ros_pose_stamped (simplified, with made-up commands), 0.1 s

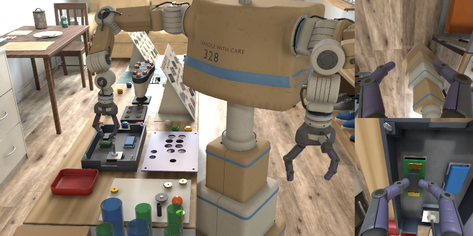R 252 -467 51, 7 -4 -100, -61 79 -7, 15, tips 0 -16 146, 0 16 145. L 262 362 213, 0 0 -100, 67 -75 0, 78, tips 0 48 146, 0 -47 147. Base. Camera 1067 628 749, -68 -60 -43, -65 76 -2
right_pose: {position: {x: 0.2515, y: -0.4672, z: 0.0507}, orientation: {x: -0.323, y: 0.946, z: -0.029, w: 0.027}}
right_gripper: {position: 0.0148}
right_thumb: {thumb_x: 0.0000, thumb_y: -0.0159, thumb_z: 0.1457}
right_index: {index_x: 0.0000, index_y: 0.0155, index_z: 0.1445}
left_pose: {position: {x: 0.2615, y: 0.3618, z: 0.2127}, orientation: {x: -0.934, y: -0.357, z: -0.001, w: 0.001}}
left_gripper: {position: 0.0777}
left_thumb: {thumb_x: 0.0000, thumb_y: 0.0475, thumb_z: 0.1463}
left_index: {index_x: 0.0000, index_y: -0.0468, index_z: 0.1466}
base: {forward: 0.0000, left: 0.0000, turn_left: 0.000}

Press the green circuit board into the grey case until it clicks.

right_pose: {position: {x: 0.2520, y: -0.4679, z: 0.0435}, orientation: {x: -0.320, y: 0.944, z: -0.055, w: 0.053}}
right_gripper: {position: 0.0003}
right_thumb: {thumb_x: 0.0000, thumb_y: 0.0151, thumb_z: 0.1281}
right_index: {index_x: 0.0000, index_y: -0.0248, index_z: 0.1192}
left_pose: {position: {x: 0.2616, y: 0.3617, z: 0.2127}, orientation: {x: -0.934, y: -0.357, z: -0.001, w: 0.001}}
left_gripper: {position: 0.0781}
left_thumb: {thumb_x: 0.0000, thumb_y: 0.0476, thumb_z: 0.1460}
left_index: {index_x: 0.0000, index_y: -0.0476, index_z: 0.1466}
